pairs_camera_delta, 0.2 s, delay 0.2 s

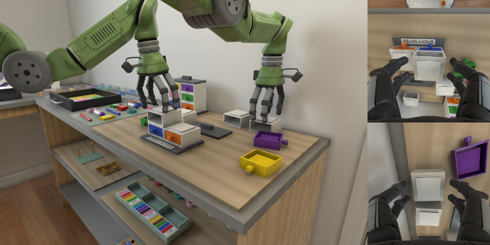R 267 -29 721, 2 95 32, -69 24 -68, 86, tips 18 -51 147, 18 51 147, -18 51 147, -18 -51 147. L -73 -53 664, 14 93 33, -68 -16 72, 84, tips 18 50 147, 18 -50 147, -18 -50 147, -18 50 147. Base. Camera 275, -2 -95 -32

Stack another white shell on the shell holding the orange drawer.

R: position x=+1 y=+15 z=+6 rotation rx=+0.0 ry=+0.0 rz=-0.1 grip=-13 thumb thumb_x=+0 thumb_y=+7 thumb_z=+0 index index_x=+0 index_y=-8 index_z=+0 middle middle_x=+0 middle_y=-8 middle_z=+0 ring ring_x=+0 ring_y=+7 ring_z=+0 | L: position x=-2 y=-34 z=+27 rotation rx=+1.3 ry=-11.0 rz=-4.1 grip=-11 thumb thumb_x=+0 thumb_y=-5 thumb_z=+0 index index_x=+0 index_y=+6 index_z=+0 middle middle_x=+0 middle_y=+6 middle_z=+0 ring ring_x=+0 ring_y=-6 ring_z=+0 | base forward=+0 left=+0 turn_left=+0.0
